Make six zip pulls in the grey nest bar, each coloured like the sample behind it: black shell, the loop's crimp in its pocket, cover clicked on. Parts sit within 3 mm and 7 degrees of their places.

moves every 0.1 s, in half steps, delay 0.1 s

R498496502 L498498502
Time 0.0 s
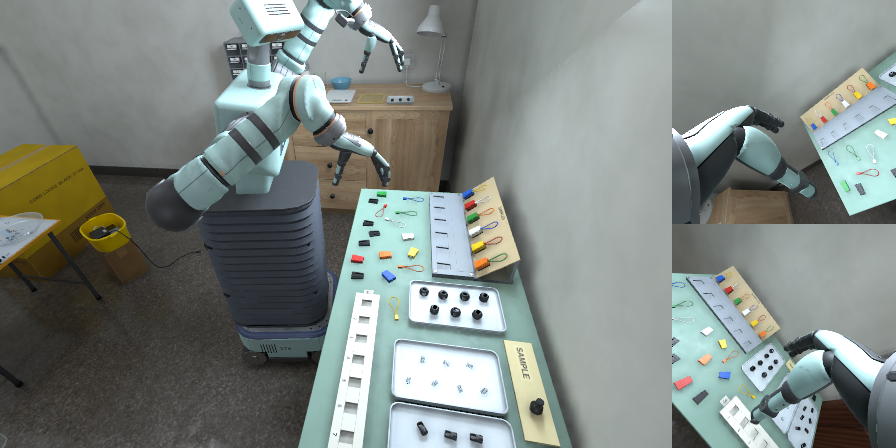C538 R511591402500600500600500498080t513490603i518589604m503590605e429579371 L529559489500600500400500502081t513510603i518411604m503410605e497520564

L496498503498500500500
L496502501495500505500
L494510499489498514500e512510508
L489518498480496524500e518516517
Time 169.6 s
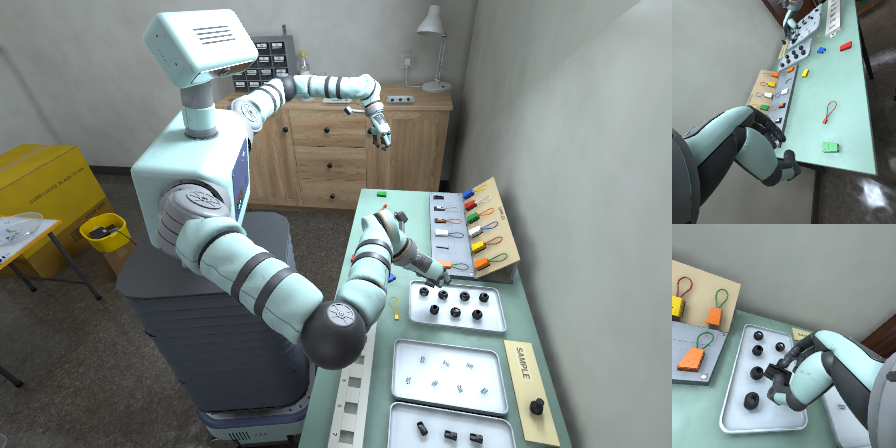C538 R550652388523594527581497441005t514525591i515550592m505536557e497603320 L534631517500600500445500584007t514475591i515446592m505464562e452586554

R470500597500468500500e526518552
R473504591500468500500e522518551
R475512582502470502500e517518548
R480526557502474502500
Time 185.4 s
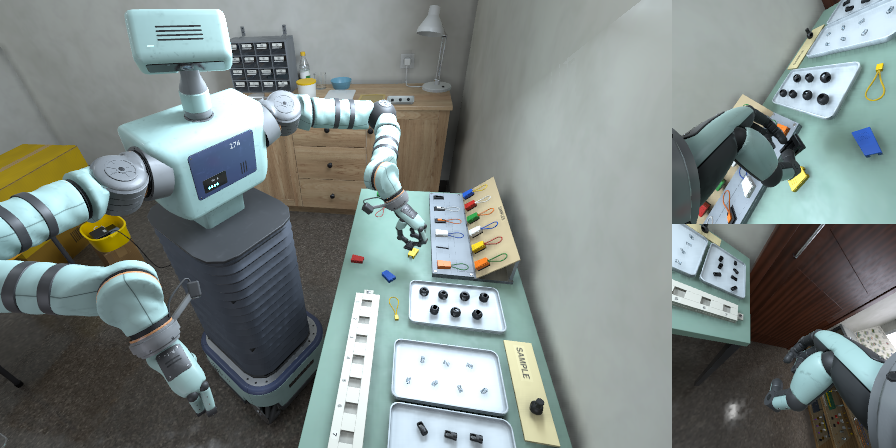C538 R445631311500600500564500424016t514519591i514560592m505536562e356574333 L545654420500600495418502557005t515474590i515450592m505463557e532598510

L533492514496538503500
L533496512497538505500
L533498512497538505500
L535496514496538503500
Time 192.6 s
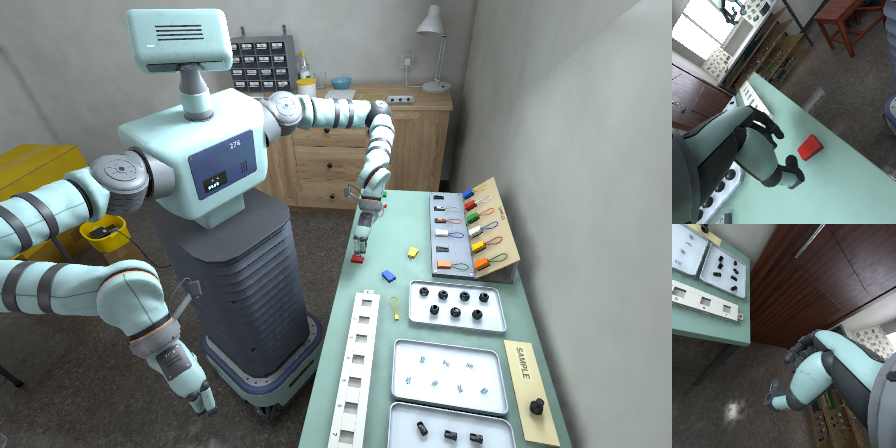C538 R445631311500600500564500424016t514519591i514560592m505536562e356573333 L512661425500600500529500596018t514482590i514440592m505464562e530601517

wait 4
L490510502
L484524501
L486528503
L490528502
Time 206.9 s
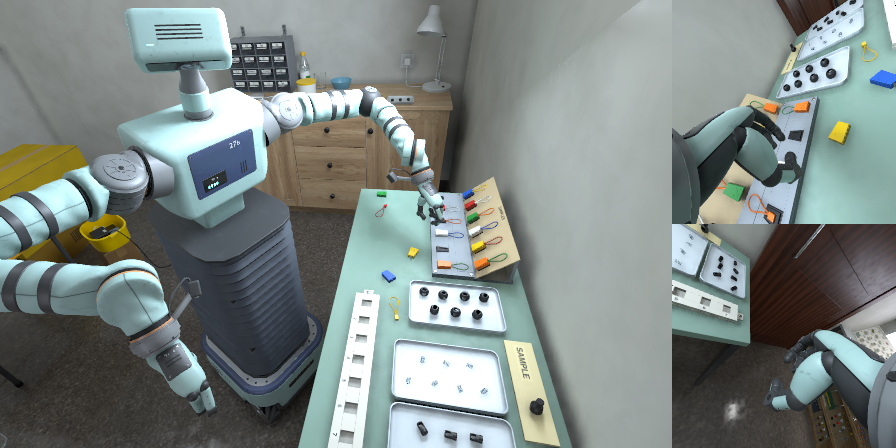C538 R445631311500600500564500424016t514519591i514560592m505536562e356573333 L559653439496600491439504579011t515477591i514444592m505464562e524596531

L465496435500462498500
L465496435502462498500
L465496437502462498500
L465498437502464498500
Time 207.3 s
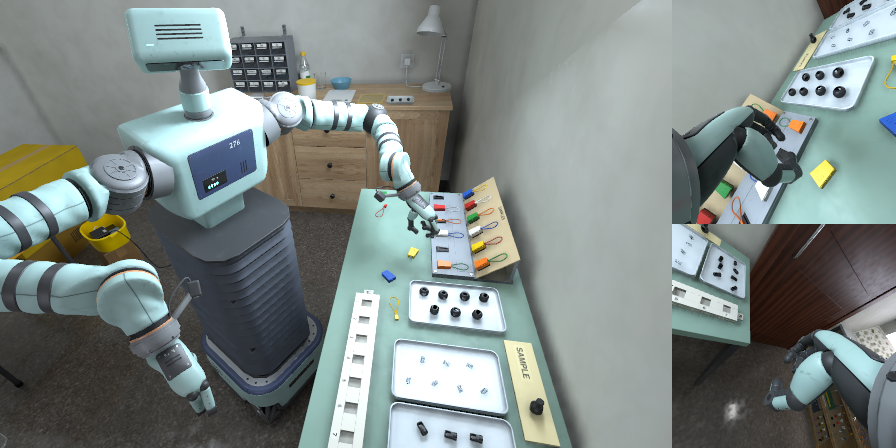C538 R445631312500600500564500424016t514519591i514560592m505536562e356573333 L552652425501600491419506558011t515477591i514444592m505464562e528606518

L465498435502464498500
L465498437502462498500
L465498437502462498500
L465498437502464498500
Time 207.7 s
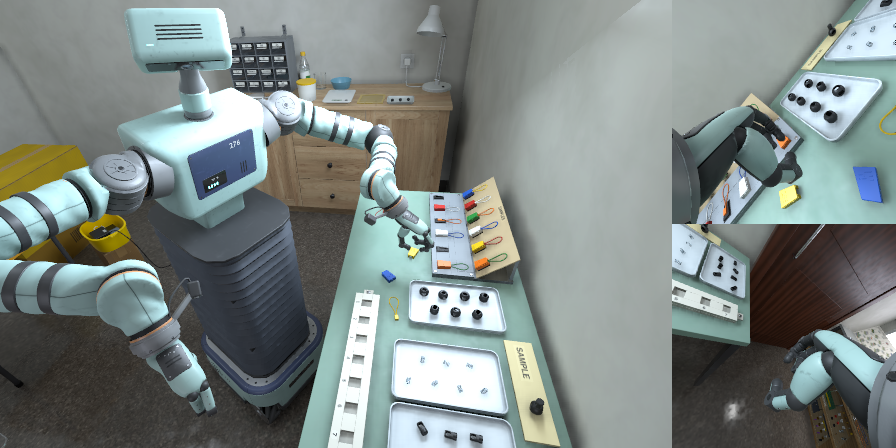C538 R445631311500600500564500424016t514519591i514560592m505536562e356573333 L545652411504600493406506533011t515477591i514444592m505464562e529615496

L465498437502464498500
L466498439502464498500
L466498439504464497500
L465500437502464498500e456500397
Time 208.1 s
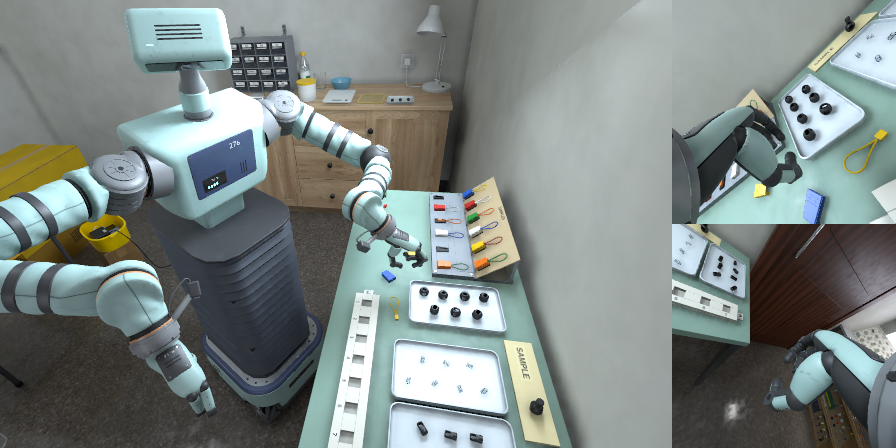C538 R445631311500600500564500424016t514519591i514560592m505536562e356573333 L537653396507600496400507506011t515477591i514444592m505464562e524619473

L466502439502464498500e450492400
L469506443502464498500
L472510450502468500500
L480520469500474500500
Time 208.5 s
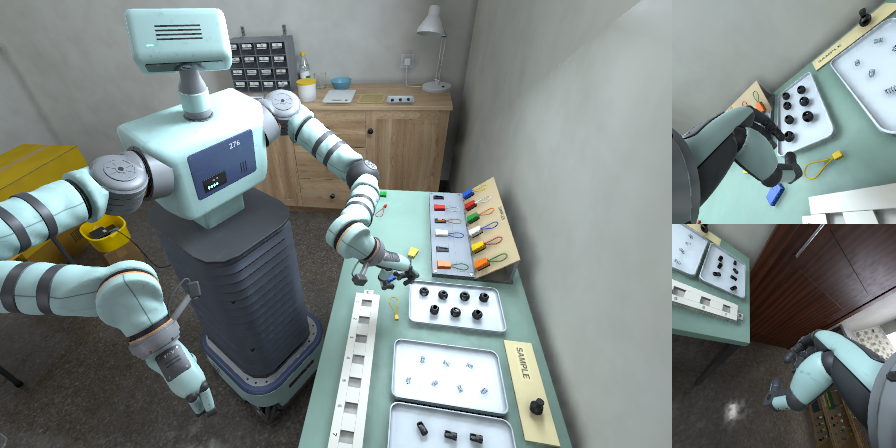C538 R445631311500600500564500424016t514519591i514560592m505536562e356573333 L530654382508600501403508479011t515477591i514444592m505464562e512619451

L490530490500478498500
L498526500500484498500
L498518502500490500500
L499508504498494500500
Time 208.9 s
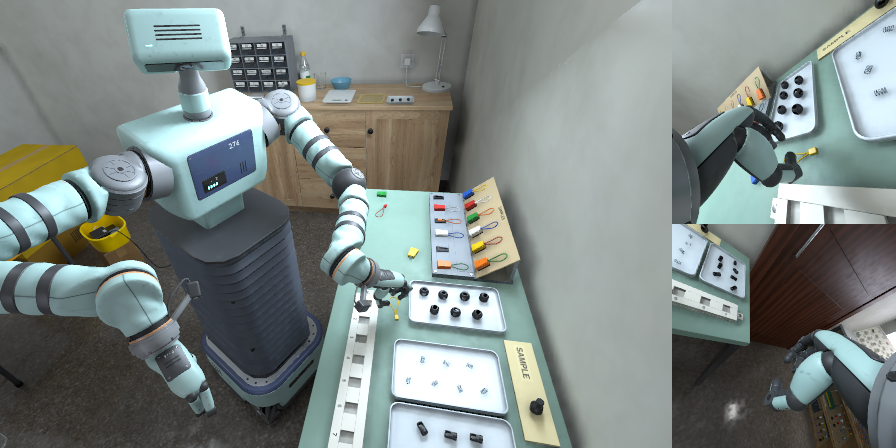C538 R445631311500600500564500424016t514519591i514560592m505536562e356573333 L528660377508600504408509463011t515477591i514444592m505464562e504618442

hold
L499496504500500500500
hold
hold
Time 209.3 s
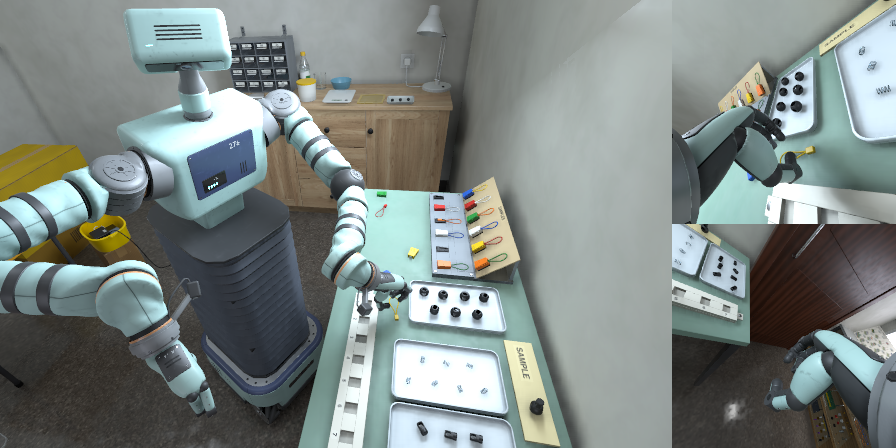C538 R445631311500600500564500424016t514519591i514560592m505536562e356573333 L528661377508600504409509460011t515477591i514444592m505464562e504618442

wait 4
L499496506
hold
hold
hold
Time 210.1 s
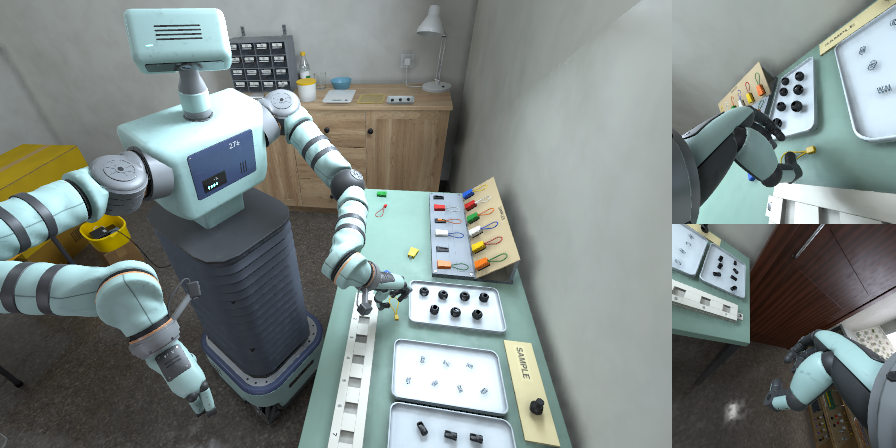C538 R445631311500600500564500424016t514519591i514560592m505536562e356573333 L528661378508600504409509460011t515477591i514444592m505464562e504618442

L506510499
L509522494
L509526494500502500500
L506524499
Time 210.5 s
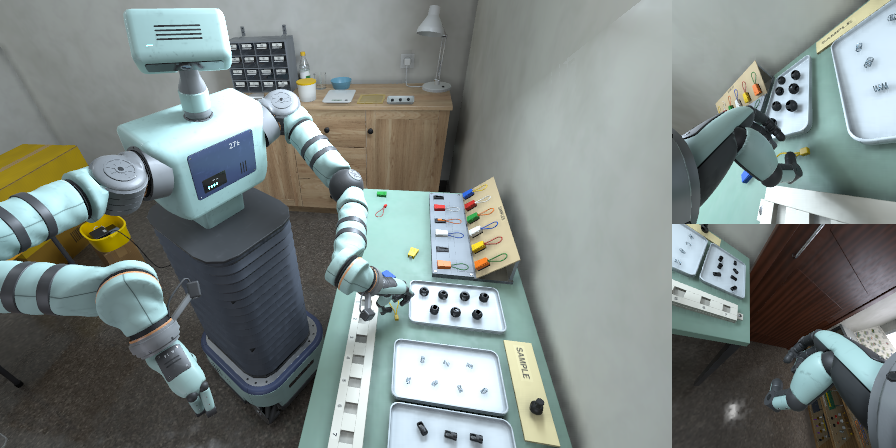C538 R445631311500600500564500424016t514519591i514560592m505536562e356573333 L529665376508600504409509460011t515477591i514444592m505464562e503618441

L502520502
L498518502
L499512504
L499506504
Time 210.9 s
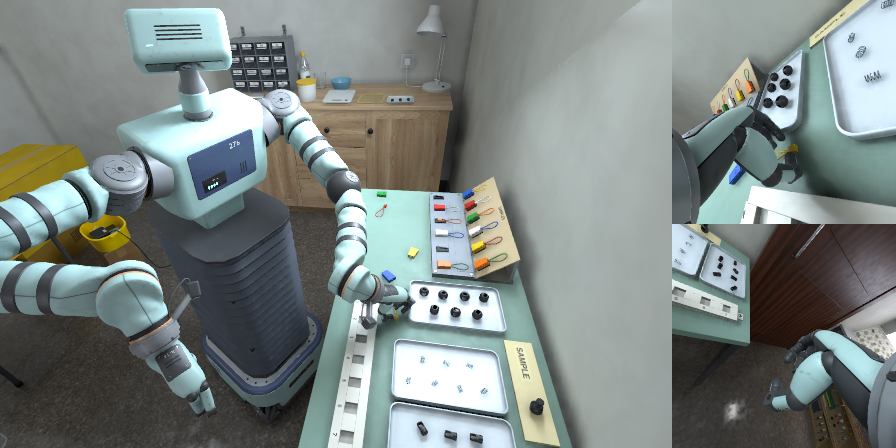C538 R445631311500600500564500424016t514519591i514560592m505536562e356573333 L530670376508600504408509461011t515477591i514444592m505464562e501618439

hold
hold
hold
hold
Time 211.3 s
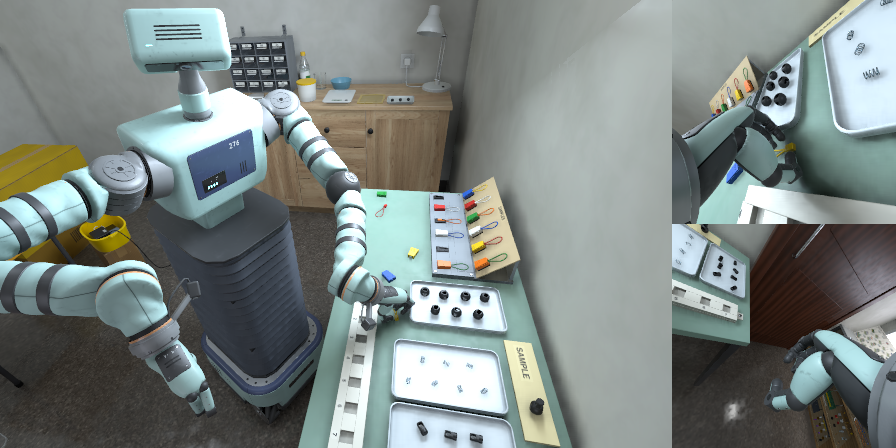C538 R445631311500600500564500424016t514519591i514560592m505536562e356573333 L530671376508600504408509461011t515477591i514444592m505464562e501618439

hold
Lt500495500i501505500
hold
Li501505500
Li500505500
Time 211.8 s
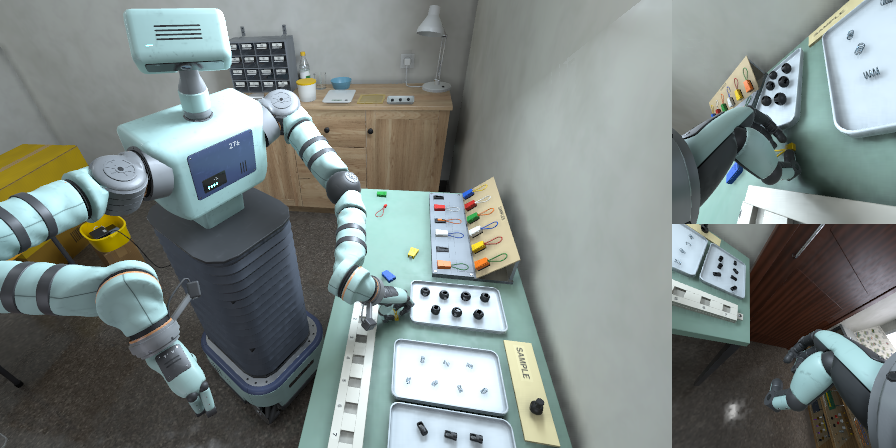C538 R445631311500600500564500424016t514519591i514560592m505536562e356573333 L530671376508600504408509461005t515474591i515448592m505464562e501618440

Lt500499500i500505500
Lt500498500i500505500
Lt500497500i501505500
Lt500500499i500501499
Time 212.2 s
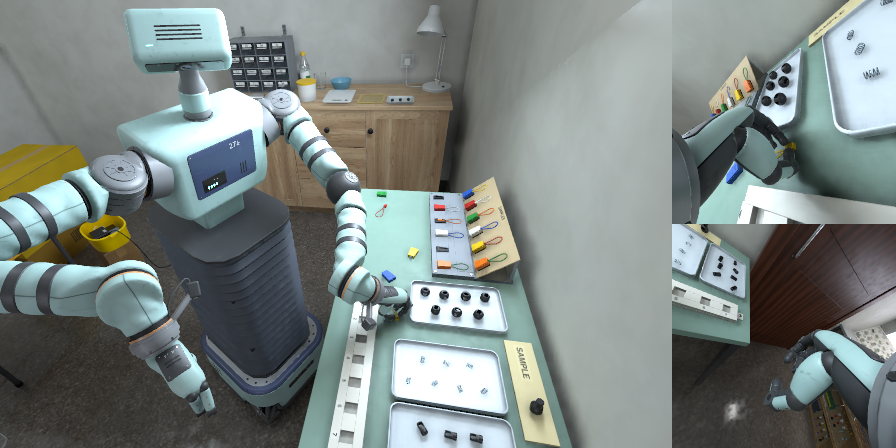C538 R445631311500600500564500424016t514519591i514560592m505536562e356573333 L530671376508600504408509461001t515472591i515453592m505464562e501618439

Li500502498m500500499
Lt500498498i500503498m500500498
hold
Lm500500498
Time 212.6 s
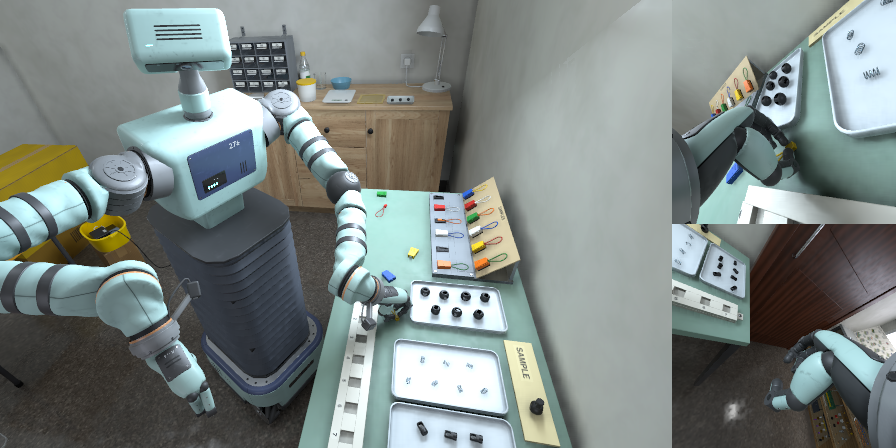C538 R445631311500600500564500424016t514519591i514560592m505536562e356573333 L530671376508600504408509461001t515472590i516454592m505463561e501618439

Lt500498500m500500498
hold
hold
L499472504496500499500
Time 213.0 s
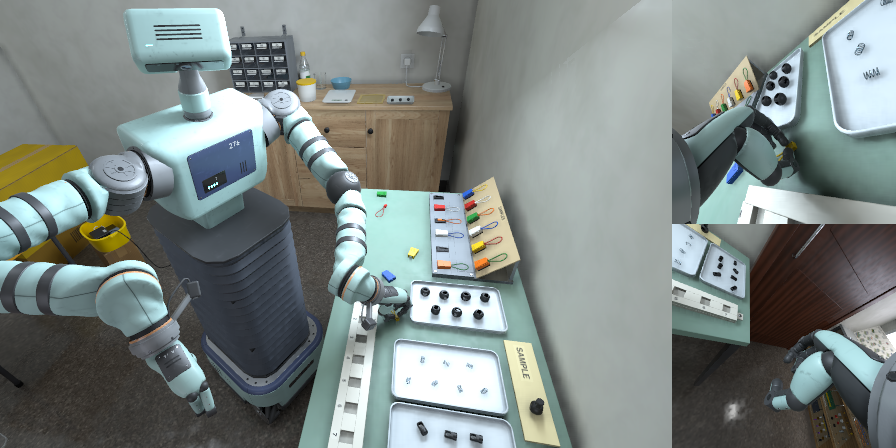C538 R445631311500600500564500424016t514519591i514560592m505536562e356573333 L530671376508600504408509461000t515472590i516454592m506463559e501618439

L499446506491502498500
L502428510489512498500e540490529
L505420517492524500500
L516438542494532503500t500498499
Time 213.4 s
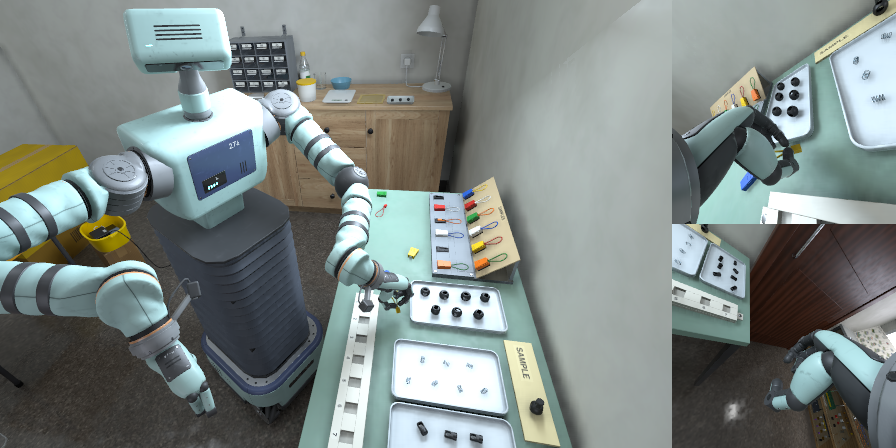C538 R445631311500600500565500424016t514519591i514560592m505536562e356573333 L530659376509600497406508467000t515471590i516456591m506464559e506618444

L529466568499534504500i500501500
L536484581501536504500t500498501i500501501m500500504
L538492582501538506500t500496501i500502501
L539496584501538506500t500496500
